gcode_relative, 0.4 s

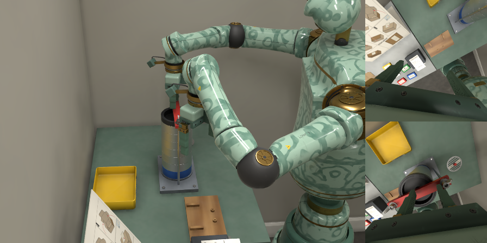R 553 -120 303, 1 -1 -100, -2 -100 1, 53. L 436 233 376, 0 0 -100, -55 -83 0, 110. Base. Camera 362 1235 1043, 10 -85 -52, -99 -12 1

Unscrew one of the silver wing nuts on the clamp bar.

T1 G91 G1 X-1.9 Y-34.4 Z0.3 A0.2 B0.1 C-7.7 S52.5
